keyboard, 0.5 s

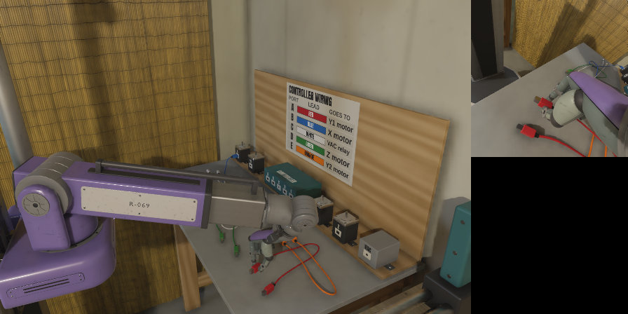R 36 661 778, -13 98 -15, -66 3 75, 0, tips 15 37 121, 16 61 122, 7 33 70, -8 28 65, -17 31 57. Base. Camera 716, -2 39 92, 100 4 0

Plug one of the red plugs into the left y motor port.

> a15 r25 w106 k5 e25 l12
